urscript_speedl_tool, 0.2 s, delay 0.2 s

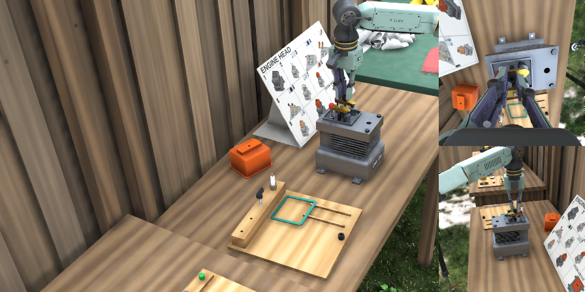R 279 850 1481, 0 100 0, 74 0 -68, 14. Base. Camera 1088, -6 56 83, 99 11 0

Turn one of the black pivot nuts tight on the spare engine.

speedl(in_tool([-0.001, -0.004, 0.000, 0.01, 0.00, 2.07]), a=5)
rq_move(255)
set_base([0.000, 0.000, 0.00])
